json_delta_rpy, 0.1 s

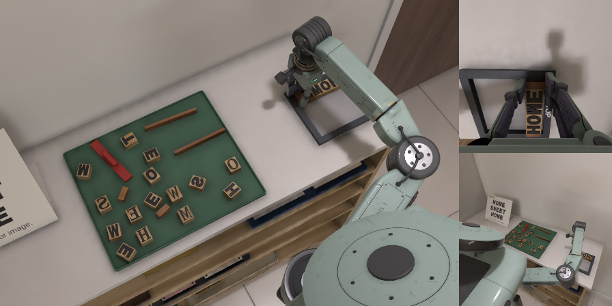R 656 -355 37, 0 1 -100, 99 -16 0, 35. Base. Camera 147 267 1226, 36 -27 -89, -61 -79 -1

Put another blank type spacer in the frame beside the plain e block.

{"arm": {"rotation": {"roll": -0.2, "pitch": -0.1, "yaw": 0.0}, "grip": 0.38}}
